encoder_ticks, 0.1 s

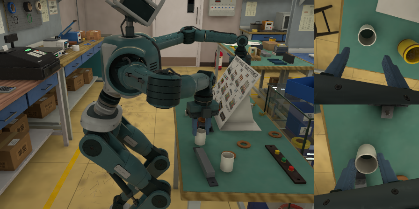R joints 109 70 -115 135 -90 81 -40, 317 -256 50, 0 0 -100, 97 25 0, 40. L joints 104 33 -113 52 108 -85 -74, 606 317 103, 0 0 -100, -100 1 0, 62. Torso joints 253. Base. Camera 158 -1161 525, -1 93 -37, 100 1 0
3291,2844,745,3588,1026,2968,1588,40,3228,2424,767,2645,3279,1076,1203,62,253,0,0,2048

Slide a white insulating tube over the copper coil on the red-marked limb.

3315,2846,770,3589,1065,2997,1587,37,3228,2424,767,2645,3279,1076,1203,62,253,0,0,2048
